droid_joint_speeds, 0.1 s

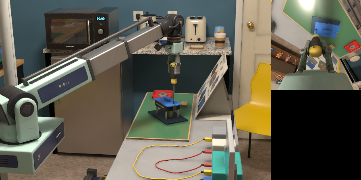R joints -48 106 177 177 0 -106 3, 577 577 264, 0 -1 -100, -70 71 -1, 32. Torso joints 580. Base. Camera 763 -1480 779, -17 94 -28, 98 17 -2

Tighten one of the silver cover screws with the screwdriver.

[0.00, 0.00, 0.000, 0.000, 0.03, 0.00, 2.24, 1.00, 0.000, 0.000, 0.000, 0.00]
